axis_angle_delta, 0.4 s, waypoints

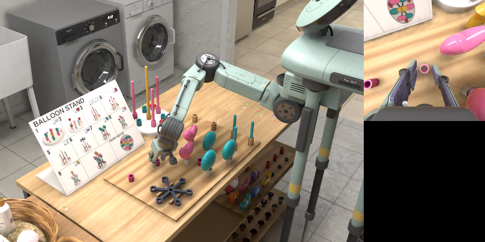R 583 375 46, 46 -19 -87, -37 -93 0, 36. Base. Camera -307 1350 1068, 52 -66 -54, -79 -62 -1

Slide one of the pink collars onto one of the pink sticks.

position: 0.0 0.0 -0.5; rotation: 0.98 -0.07 0.19 0.1
